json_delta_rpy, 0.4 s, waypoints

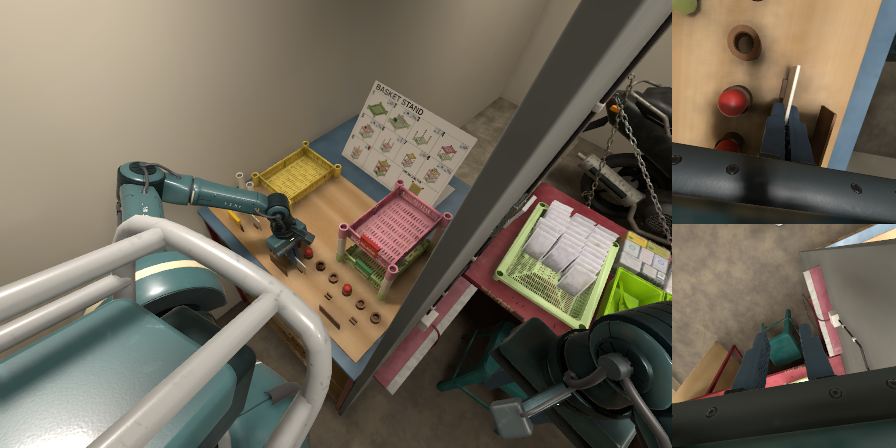R 359 -162 471, 0 0 -100, 0 100 0, 32. L 352 357 42, 4 -25 -97, -99 -15 0, 2. Base. Camera 140 -69 897, 37 44 -82, 81 -59 5

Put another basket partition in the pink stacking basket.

{"right": {"position": {"x": -0.1, "y": 0.0, "z": 0.0}}, "left": {"position": {"x": 24.7, "y": -15.3, "z": 144.4}, "rotation": {"roll": 0.5, "pitch": 0.1, "yaw": 0.1}, "grip": 0.00}, "base": {"forward": 0.1, "left": 0.0, "turn_left": 0.0}}
